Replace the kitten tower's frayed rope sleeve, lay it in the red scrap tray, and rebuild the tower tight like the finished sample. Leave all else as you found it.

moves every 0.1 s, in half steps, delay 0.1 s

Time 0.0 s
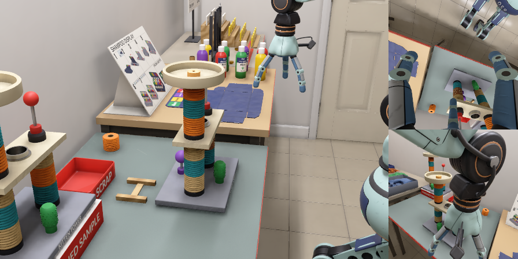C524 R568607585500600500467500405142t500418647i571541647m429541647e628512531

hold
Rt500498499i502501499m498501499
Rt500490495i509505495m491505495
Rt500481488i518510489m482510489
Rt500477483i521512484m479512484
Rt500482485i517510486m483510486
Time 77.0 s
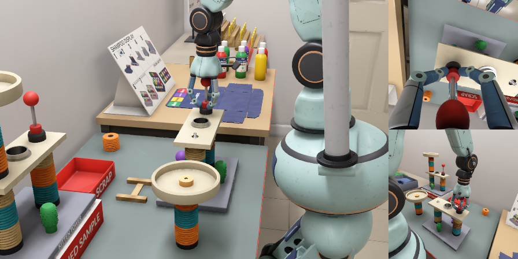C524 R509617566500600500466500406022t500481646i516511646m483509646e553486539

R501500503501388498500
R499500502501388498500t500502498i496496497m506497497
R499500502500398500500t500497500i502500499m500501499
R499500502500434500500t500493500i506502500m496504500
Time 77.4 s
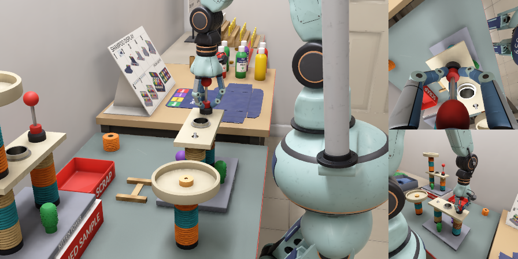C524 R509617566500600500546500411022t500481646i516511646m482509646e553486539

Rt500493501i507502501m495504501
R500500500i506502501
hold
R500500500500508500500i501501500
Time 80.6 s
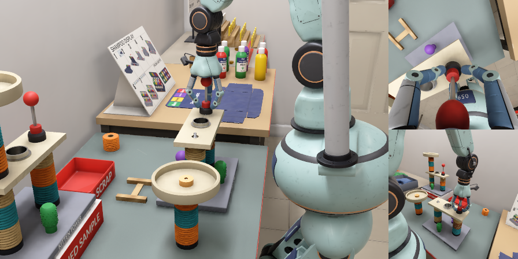C524 R509617567500600500598500520036t500474647i523513647m478513647e553486539

R500500500500566500500
hold
hold
R500500500500500500500t500506500i495497500m506497500
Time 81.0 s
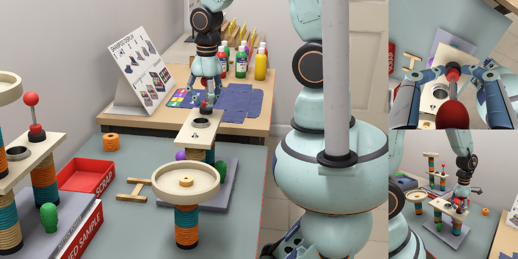C524 R509617567500600500596500471036t500474647i523513647m478513647e553486539

Ri496497500m504498499
Rt500505498i494496498m507496497
Rt500504500i496498500m505497500
Rt500502500i496498500
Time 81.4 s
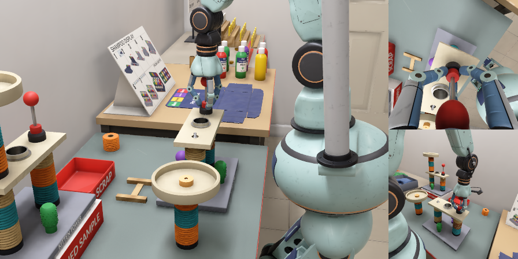C524 R509617567500600500596500471026t500480646i519511646m482511646e553486539

Rt500499501m498501501
R500500500t500498500i496498500
Rt500503499i497498499m505497498
Rt500507498i494497497m509495497
Rt500506498i495497497m508495497
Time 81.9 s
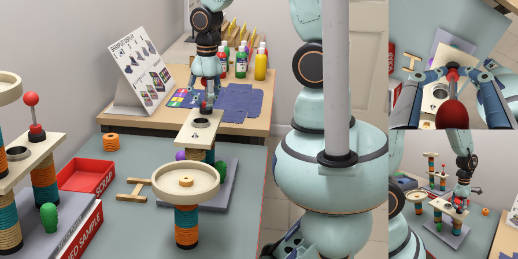C524 R509617567500600500596500471024t500479647i516509647m482511647e554486539

R498500499500492500500t500506498m508495497
R500500500500454500500t500505498i494497497
R500500500500414500500
R500500500500394500500
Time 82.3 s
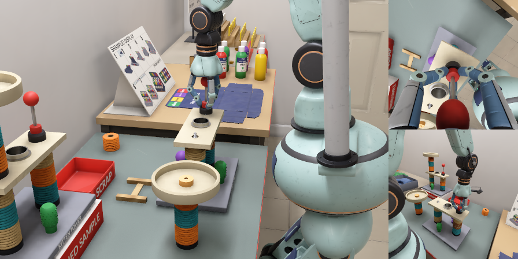C524 R509617567500600500599500485022t500481647i516510647m483509647e553486539

R500500500500390500500i494496497
R500500500500390500500t500506497i493495496m509496496
R500500500500390500500t500507497m510495495
R500500500500390500500i492494496
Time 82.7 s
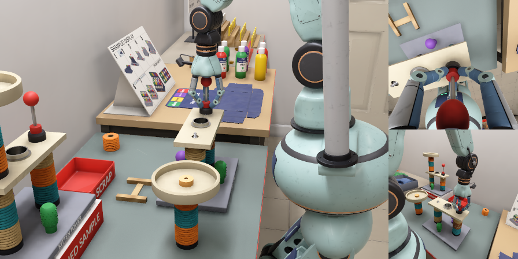C524 R509617567500600501579499561022t500481647i516510647m483509647e553486539

R501500498500390500500
R501500498498390499500
R501500498498390499500
R503500499498388499500
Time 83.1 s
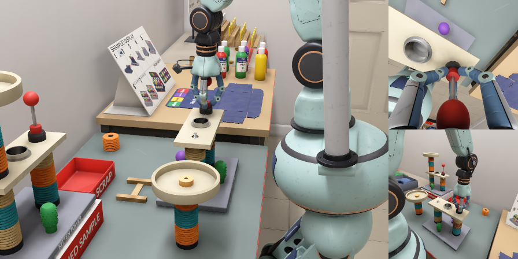C524 R509617567500600501510499600022t500481647i516510647m483509647e554486539

R503500499498390499500
R503500499498390499500
R503500499498390499500
R503500499498388499500
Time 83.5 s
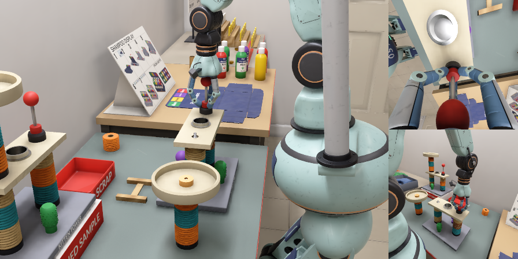C524 R509617567500600501434499575022t500481647i516510647m484510647e554485539

R502500501501388498500
R502500501501390498500
R503500499499390497500
R502502501499392497500
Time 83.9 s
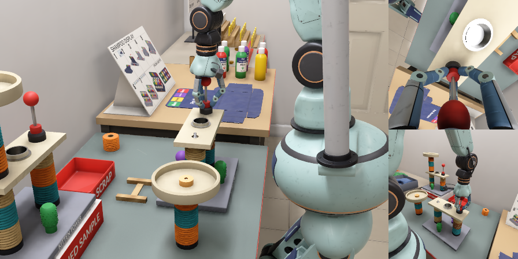C524 R509617566500600501400500501022t500482646i516510647m484510647e554485539

R502502501500392500500
R502500501500388500500
R502500501501390498500
R502500501501388498500
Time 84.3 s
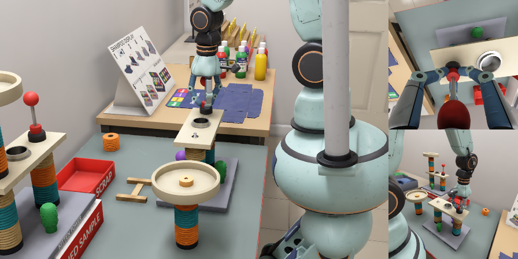C524 R509617566499600500430500428022t500482646i516510647m484510647e554485539

R502500501501388498500
R501500503500388500500
R501500503500388500500
R501500503501390498500
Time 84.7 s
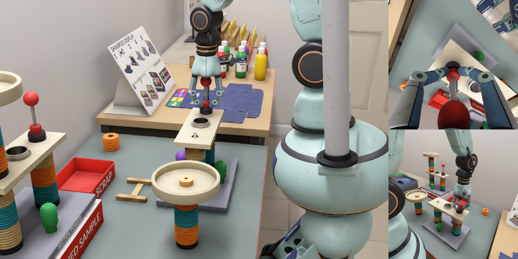C524 R509617566500600500506500400022t500482646i516510647m484510647e554485539

R499498502501396498500
R499494502500436500500
R499486502
R499482502
